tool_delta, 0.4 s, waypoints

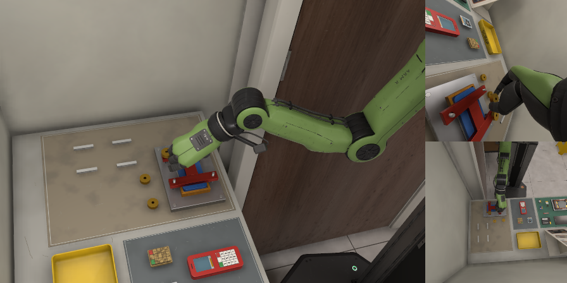R 12 800 640, -31 88 35, -76 -1 -65, 10, tips 15 30 124, 15 64 125, 7 45 63, -10 42 56. Base. Camera 1706, 8 74 66, 99 -11 0

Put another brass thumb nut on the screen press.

R544443483500500497490t501514496i502486496m500500500r500501499 B500500500
